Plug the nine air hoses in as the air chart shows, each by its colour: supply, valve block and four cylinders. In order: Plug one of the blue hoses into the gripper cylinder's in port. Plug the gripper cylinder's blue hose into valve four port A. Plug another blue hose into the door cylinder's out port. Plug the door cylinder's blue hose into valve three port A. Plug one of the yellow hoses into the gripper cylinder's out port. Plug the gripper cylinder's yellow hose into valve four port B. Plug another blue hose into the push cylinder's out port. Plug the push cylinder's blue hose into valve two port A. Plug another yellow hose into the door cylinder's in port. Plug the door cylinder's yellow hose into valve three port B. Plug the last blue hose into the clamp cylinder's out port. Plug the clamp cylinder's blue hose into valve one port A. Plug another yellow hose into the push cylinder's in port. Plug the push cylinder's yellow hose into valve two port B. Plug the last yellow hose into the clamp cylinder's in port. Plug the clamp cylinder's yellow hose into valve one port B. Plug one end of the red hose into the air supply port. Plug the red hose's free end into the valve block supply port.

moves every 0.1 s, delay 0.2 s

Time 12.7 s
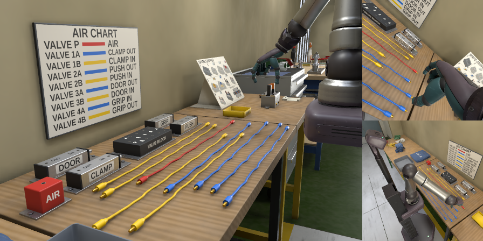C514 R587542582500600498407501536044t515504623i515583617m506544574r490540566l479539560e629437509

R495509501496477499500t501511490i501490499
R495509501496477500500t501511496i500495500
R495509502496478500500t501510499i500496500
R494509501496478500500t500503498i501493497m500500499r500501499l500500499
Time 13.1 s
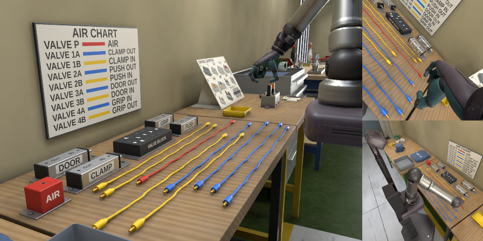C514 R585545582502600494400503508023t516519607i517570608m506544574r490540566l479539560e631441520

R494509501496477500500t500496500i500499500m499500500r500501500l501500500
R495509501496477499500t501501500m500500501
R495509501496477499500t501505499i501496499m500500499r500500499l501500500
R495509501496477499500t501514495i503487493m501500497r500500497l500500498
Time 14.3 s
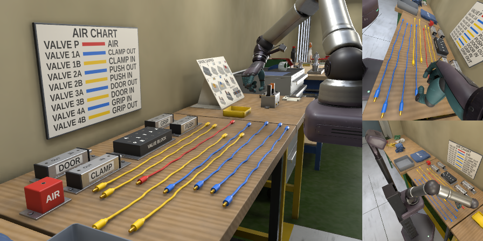C514 R580554584513598487426501433014t517527606i517568608m506544574r490540566l479539560e626459545

R495509498501477495500
R495510499501477495500
R495510499501478496500
R496509499501478496500
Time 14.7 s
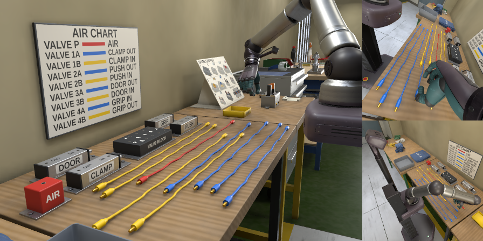C514 R578558584521597491447504415014t517527606i517568608m506544574r490540566l479539560e620463550

R496509498501477496500
R496509498501477496500
R496509498501477496500
R496510499501477495500
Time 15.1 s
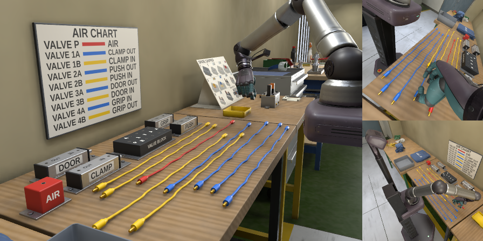C514 R576562584528596500476507403014t517527606i517568608m506544574r490540566l479539560e611468553

R497510498501477495500
R497510498501477495500
R497509498501478496500
R497510498500478496500
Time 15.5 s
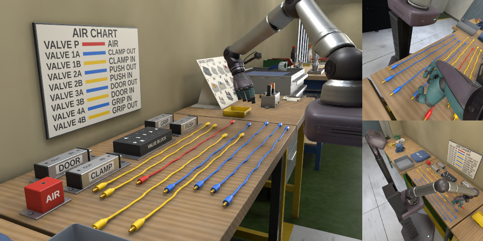C514 R575565585532594509501509400014t517527606i517568608m506544574r490540566l479539560e606470553

R497510499500477496500
R497510499501477495500
R497509498501477496500
R497509498501477496500
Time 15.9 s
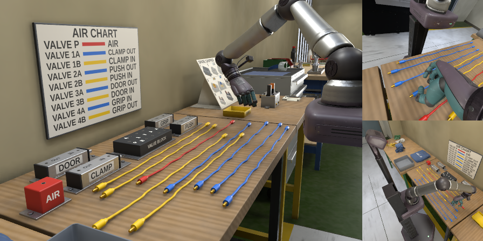C514 R574569585533593518529508405014t517527606i517568608m506544574r490540566l479539560e601471553

R498509498501477496500
R498510499501477496500
R498510499501478495500
R498510499501478495500
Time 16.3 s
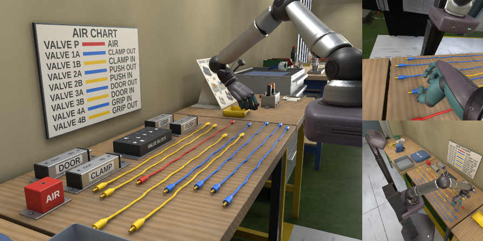C514 R573572585531591528555507417014t517527606i517568608m506544574r490540566l479539560e595472552

R498509498501477496500
R498509498501477496500
R498508498501479496500
R498508499501481497500
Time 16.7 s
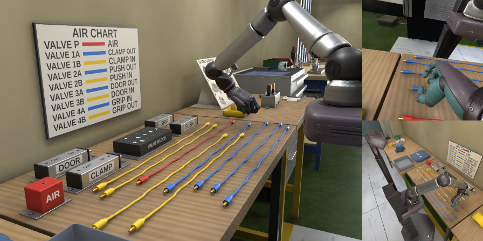C514 R572576585527589537576504435014t517527606i517568608m506544574r490540566l479539560e591472550

R499506499500485497500
R499504499500489498500
R500502499500494499500
hold
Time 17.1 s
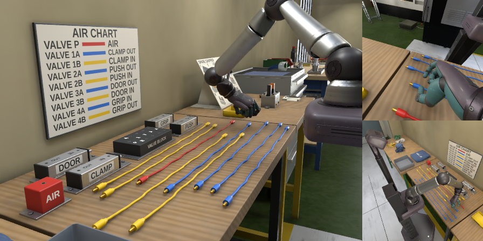C514 R571579585521588543589501455014t517527606i517568608m506544574r490540566l479539560e588471548

hold
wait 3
R502499499
hold
hold
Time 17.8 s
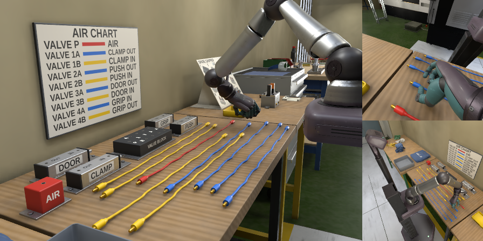C514 R570580585519588544592500460014t517527606i517568608m506544574r490540566l479539560e587471548

hold
R503505502500501500500
R505511504500503500500
R507518507501504500500e499517512
R507522508501505500500
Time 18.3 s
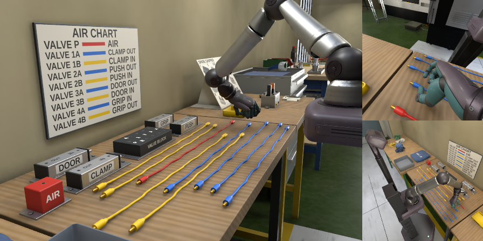C514 R571581585520588544591500459014t517527606i517568608m506544574r490540566l479539560e587472548

R506523506500504500500
R504521504
R502516501
R501511500
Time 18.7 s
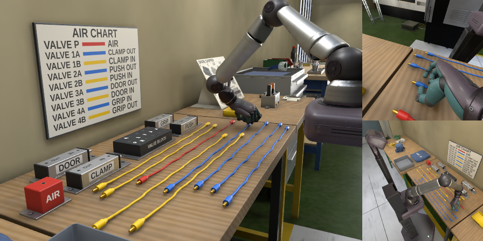C514 R573587588522587543589500455014t517527606i517568608m506544574r490540566l479539560e587477552

hold
R501502499
hold
hold
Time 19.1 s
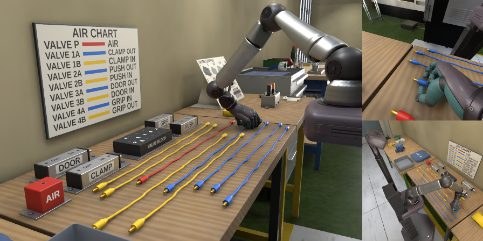C514 R574592588522587543589500454014t517527606i517568608m506544574r490540566l479539560e586481553

hold
R501501499
R501502499
Rm499500501
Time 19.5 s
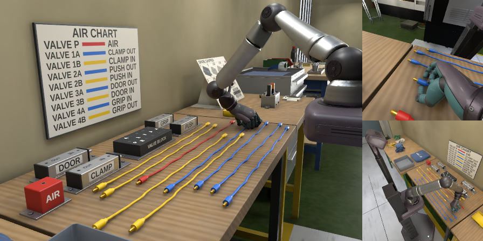C514 R574592588522588543589500454014t517527606i517568608m506544574r490540566l479539560e586481553

hold
hold
hold
Rt499499500
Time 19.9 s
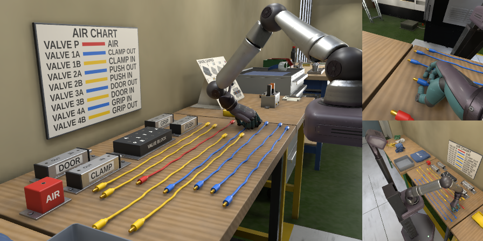C514 R574592588522587543589500454014t518527606i518568608m506544574r490540566l479539560e586481553

Rt499505500i500495500
Rt500505500m501500500
R500502500
Ri501495500
Rt499497500
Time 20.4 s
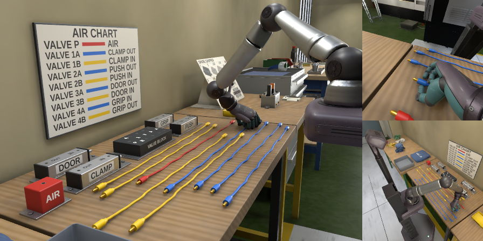C514 R574592588522587543589500454009t518530606i518564607m506543574r490540566l479539560e586481553

Ri500496500
Ri500496501
Ri500496501
Ri501496501
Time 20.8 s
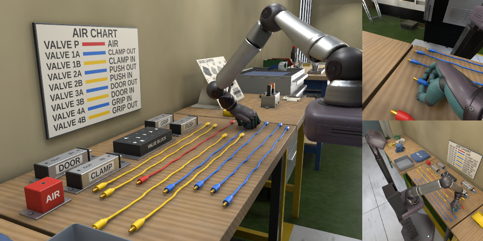C514 R574592588522587543589500454008t518529605i518560607m507544574r490540566l479539560e586481553

Ri501495500
Ri500499500
Rt500506499i500495497m500500499r500500498l500500499
Rt501513496i502489493m500500497r500500497l500500497
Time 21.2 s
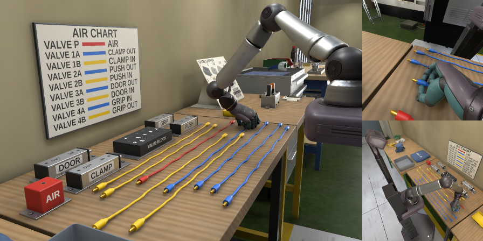C514 R574592588522587543589500454007t518528606i519555608m507543574r490540566l479539560e586481553

Rt501517493i503485490r500500497l501500497
Rt501516493m500500497r500500497
Rt501515492i503483490m500500497r500500497l501501498
Ri503483490m500500497r500500497l501500498
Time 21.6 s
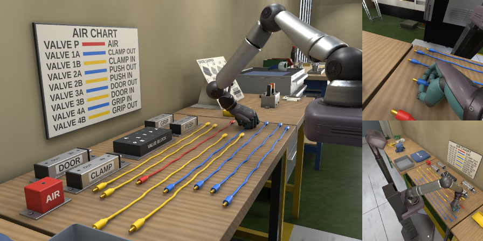C514 R573592588522587543589500454003t518532606i519555607m507544571r490540564l479539557e586481553

Rm500500497r500500497l500500498
R502495499m500500497r500500497l500500498
R501484499
R495472500500502502500t501512493i503484490m500500497r500501498l500501498
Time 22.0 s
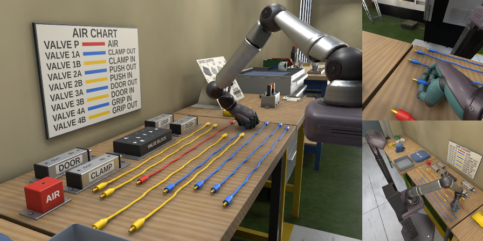C514 R573592588522587543589500454002t518533606i519556608m507544568r490540560l479539555e586481553

R485466501500505506500t500508495i502488492m500500497r500501498l500501498
R477469502500508510500t500505497i502490494
R473476502499511514500m500501498r500501499l500501499
R472483503498513517500
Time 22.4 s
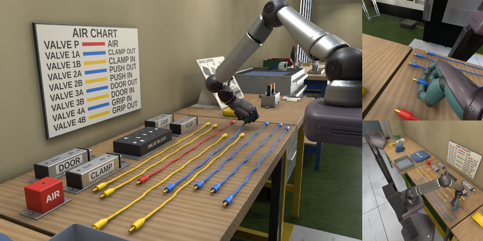C514 R571585588521588542588502452002t518533606i519556609m507544564r490541558l479540552e588476551

R471487503498514518500r499501499l500501499
R470489503498514518500i501488493r499501499
R470490503498514518500i501489494r500502499
R471491502498514519500t501505497
